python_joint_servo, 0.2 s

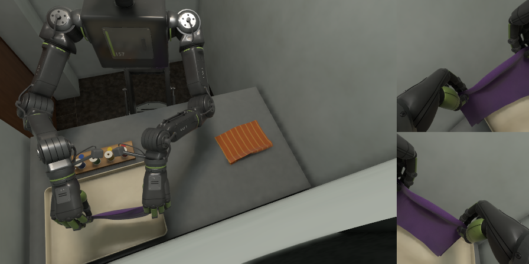R joints 64 22 -45 80 -149 66 -147, 688 -118 1011, 31 11 -94, 94 12 32, 0, tips 16 39 123, 22 54 125, 4 55 125, -12 49 122, -27 51 109. L joints 60 10 -39 80 14 -76 38, 677 66 1009, 31 -7 -95, -95 1 -31, 1, tips 16 -39 123, 21 -54 125, 4 -56 125, -13 -50 122, -28 -52 109. Torso joints 402. Base. Camera 767 142 1703, -44 12 -89, 10 99 9
right.servo_j([1.115, 0.388, -0.778, 1.398, -2.603, 1.157, -2.572])
right.gripper.move(0.000)
right.move_thumb(0.016, 0.039, 0.123)
right.move_index(0.022, 0.054, 0.125)
right.move_middle(0.004, 0.055, 0.125)
right.move_ring(-0.012, 0.049, 0.122)
right.move_little(-0.027, 0.051, 0.109)
left.servo_j([1.053, 0.167, -0.679, 1.400, 0.243, -1.331, 0.660])
left.gripper.move(0.001)
left.move_thumb(0.016, -0.039, 0.123)
left.move_index(0.021, -0.054, 0.125)
left.move_middle(0.004, -0.056, 0.125)
left.move_ring(-0.013, -0.050, 0.122)
left.move_little(-0.028, -0.052, 0.109)
torso.move(0.402)
base.move(0.000, 0.000, 0.000)

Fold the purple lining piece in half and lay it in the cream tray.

right.servo_j([1.116, 0.387, -0.778, 1.387, -2.601, 1.152, -2.576])
right.move_thumb(0.016, 0.045, 0.121)
right.move_index(0.021, 0.049, 0.123)
right.move_middle(0.004, 0.052, 0.124)
left.servo_j([1.055, 0.163, -0.681, 1.390, 0.243, -1.325, 0.658])
left.gripper.move(0.000)
left.move_thumb(0.016, -0.045, 0.121)
left.move_index(0.021, -0.049, 0.123)
left.move_middle(0.004, -0.054, 0.124)
